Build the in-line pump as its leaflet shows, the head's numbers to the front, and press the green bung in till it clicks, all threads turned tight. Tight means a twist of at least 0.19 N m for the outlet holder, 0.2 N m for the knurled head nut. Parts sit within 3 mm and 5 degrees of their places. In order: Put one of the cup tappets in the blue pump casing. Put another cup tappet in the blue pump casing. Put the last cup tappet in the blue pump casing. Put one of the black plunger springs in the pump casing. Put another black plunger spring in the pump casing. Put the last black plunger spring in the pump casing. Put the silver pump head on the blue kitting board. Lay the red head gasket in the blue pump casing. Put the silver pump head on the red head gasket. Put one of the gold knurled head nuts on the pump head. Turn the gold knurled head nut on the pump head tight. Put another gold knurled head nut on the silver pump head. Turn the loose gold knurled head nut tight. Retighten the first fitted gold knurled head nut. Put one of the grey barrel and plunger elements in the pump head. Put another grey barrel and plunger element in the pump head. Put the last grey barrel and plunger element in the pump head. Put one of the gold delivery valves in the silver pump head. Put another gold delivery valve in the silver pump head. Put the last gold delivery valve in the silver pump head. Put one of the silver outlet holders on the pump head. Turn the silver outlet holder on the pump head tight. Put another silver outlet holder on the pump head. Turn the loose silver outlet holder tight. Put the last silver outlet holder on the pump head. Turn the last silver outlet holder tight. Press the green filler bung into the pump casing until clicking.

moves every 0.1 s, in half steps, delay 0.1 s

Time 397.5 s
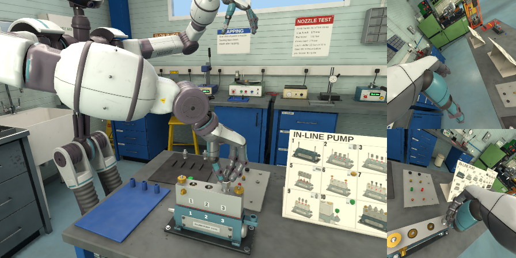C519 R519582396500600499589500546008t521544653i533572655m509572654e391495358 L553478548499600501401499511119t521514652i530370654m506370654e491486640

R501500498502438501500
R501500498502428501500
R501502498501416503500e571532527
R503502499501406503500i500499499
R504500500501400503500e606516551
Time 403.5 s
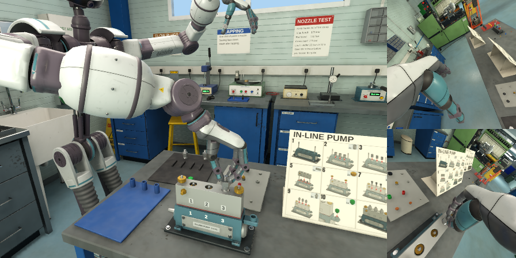C519 R519583397499600499600501506007t520545653i534572655m509572655e389495357 L553478548500600501401499511119t521514652i530370654m506370654e491486640

R503500499503446499500
R503500499503446499500t501501500e513516505
R503500499503444499500
R503498499502444501500i500500499
R500502500501440503500t501500500e535532511
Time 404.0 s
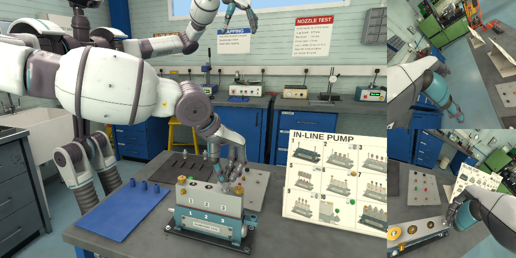C519 R519583396501600499584500554007t521545653i534573655m509572655e391499358 L553478548500600501401500511119t521514652i530370654m506370654e491486640

R502500501502430501500i500499499
R503500499502418501500t500499500
R503498499501408503500e588522540
R502498501501400503500
R504498502501398503500e611508560
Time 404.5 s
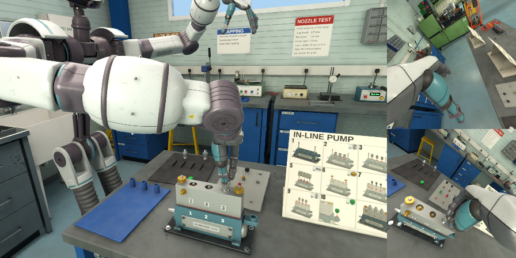C519 R519582396501600500521500598008t521544653i534573654m509572655e411508366 L553478548500600501401500511119t521514652i530370654m506370654e491486640

R502502501498396504500
R504498502496394503500e606494569
R501498503498396504500
R501498503497426505500
hold
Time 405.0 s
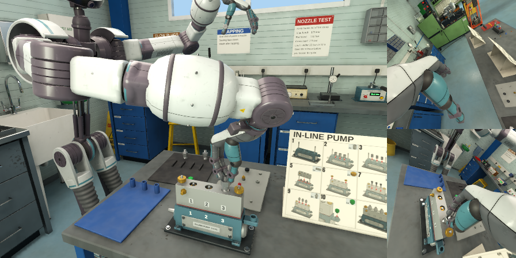C519 R520583396501600502434500575008t521544653i534572654m509572655e433509382 L554478548499600501401499511119t521514652i530370654m506370654e491486640

R498498499496494503500
hold
hold
R502508501
R502518501e504502504
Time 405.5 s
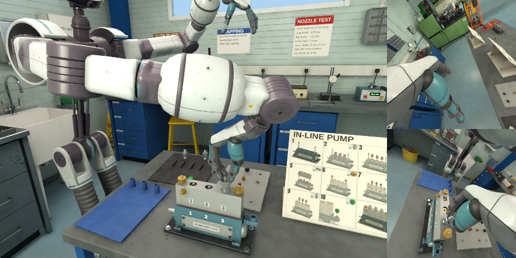C519 R519582396500600500429500570008t521544653i534572654m509573655e434508383 L553478548499600501401499511119t521514652i530370654m506370654e491486640

R501520498500530500500e484506487
R500516496500572500500e449512459
R498516495500598500500e419512439
R499514493501606498500m500504503e403508431
R501514494501606498500m500505504e392502434
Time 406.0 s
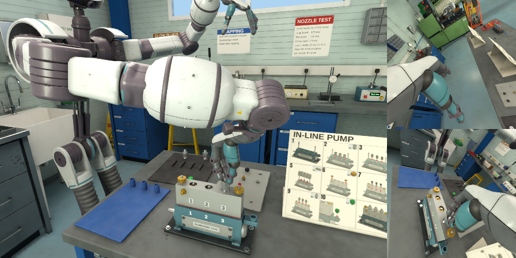C519 R519584397500600499465501594006t521544653i534572654m509569652e426509376 L553479548499600500401499511119t521514652i530370654m506370654e491487640

R499514497501606498500m500506504e390498438
R500514496501600498500i500500501m500507505e396490448
R502516496502594496500m500508505e411482460
R502516496502584496500e428476470
R502514496504570497500m501510506e447474480
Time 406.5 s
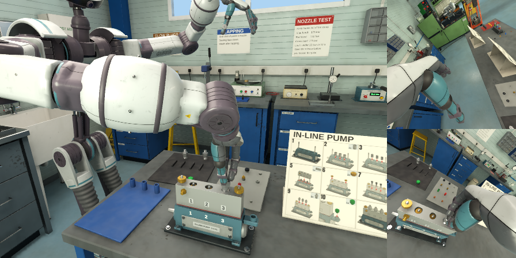C519 R519584397500600499561501579006t521543653i534572655m509568652e397504360 L553478548499600500401499511119t521514652i530370654m506370654e491486640

R502516496503560499500m501511506
R502516496500556500500t501500500m501512506
R500516496500554500500t501501500m501513507
R500516496500552500500i500500499
R500516496500550500500m501514507
